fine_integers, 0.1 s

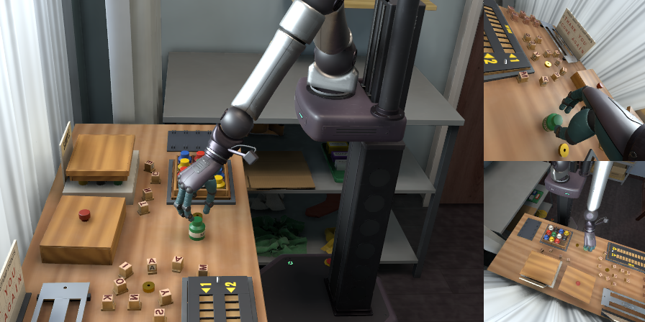R 441 362 875, 0 0 -100, 86 50 0, 32, tips 15 24 125, 23 70 125, 6 71 125, -10 40 66, -21 39 59. Base. Camera 465 1538 1693, -9 -86 -50, -100 8 5
44097,36175,87485,-15651,-27228,-15,3167,1528,2366,12463,2348,6991,12526,644,7076,12541,-977,4003,6624,-2139,3854,5897,0,0,0

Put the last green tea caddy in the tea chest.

44110,36079,87045,-15651,-27234,-19,3166,1523,2321,12465,2344,6986,12528,640,7119,12551,-979,4012,6591,-2114,3857,5902,-5,4,0
